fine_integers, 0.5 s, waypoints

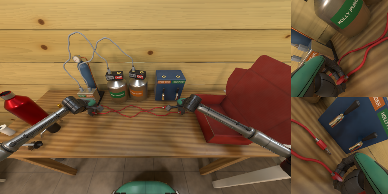R 517 -232 23, 0 -25 -97, 100 2 0, 13, tips 15 34 124, 23 62 125, 6 61 125, -10 40 62, -21 39 56. L 508 337 23, 0 23 -97, -100 -2 -1, 13, tips 16 -34 124, 24 -62 125, 6 -61 125, -10 -40 63, -21 -39 57. Base. Head 0 38. Camera 130 0 525, 72 0 -69, 0 -100 0
51711,-23218,2302,20641,21121,-2609,1275,1536,3376,12381,2320,6191,12530,589,6111,12480,-988,3991,6223,-2074,3909,5616,50787,33682,2333,-21210,20769,2341,1274,1551,-3352,12398,2367,-6152,12545,591,-6099,12482,-967,-4003,6286,-2097,-3888,5653,0,0,0,6,6637

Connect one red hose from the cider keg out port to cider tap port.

51711,-23218,6702,20640,21112,-2609,114,1826,5739,11444,2167,4896,12035,542,5019,11998,-979,4030,5794,-2067,3915,5258,50787,33682,6733,-21205,20763,2337,61,1821,-5752,11446,2162,-4847,12040,544,-4976,12009,-955,-4042,5754,-2055,-3893,5310,-21,52,1,13,6627
